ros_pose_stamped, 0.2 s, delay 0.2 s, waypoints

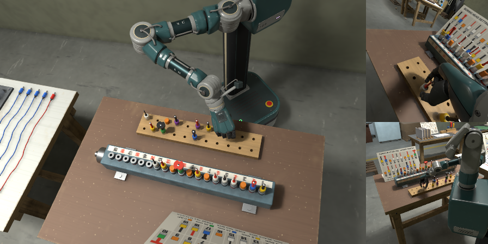R 393 -376 837, 5 17 -98, 96 -27 0, 16, tips 15 25 124, 15 68 126, 6 43 74, -10 40 66, -22 39 60. Base. Camera 808 -673 1874, -47 13 -87, 49 86 -13
pose: {position: {x: 0.3931, y: -0.3759, z: 0.8367}, orientation: {x: -0.794, y: -0.602, z: -0.069, w: 0.052}}
gripper: {position: 0.0156}
thumb: {thumb_x: 0.0148, thumb_y: 0.0252, thumb_z: 0.1244}
index: {index_x: 0.0149, index_y: 0.0685, index_z: 0.1257}
middle: {middle_x: 0.0063, middle_y: 0.0431, middle_z: 0.0741}
ring: {ring_x: -0.0103, ring_y: 0.0402, ring_z: 0.0661}
little: {little_x: -0.0218, little_y: 0.0386, little_z: 0.0598}
base: {forward: 0.0000, left: 0.0000, turn_left: 0.000}

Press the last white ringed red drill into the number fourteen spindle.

pose: {position: {x: 0.3931, y: -0.3759, z: 0.8356}, orientation: {x: -0.792, y: -0.604, z: -0.067, w: 0.052}}
thumb: {thumb_x: 0.0150, thumb_y: 0.0260, thumb_z: 0.1244}
index: {index_x: 0.0157, index_y: 0.0682, index_z: 0.1257}
middle: {middle_x: 0.0061, middle_y: 0.0435, middle_z: 0.0737}
ring: {ring_x: -0.0103, ring_y: 0.0401, ring_z: 0.0660}
little: {little_x: -0.0215, little_y: 0.0386, little_z: 0.0598}
base: {forward: 0.0000, left: -0.0001, turn_left: 0.000}
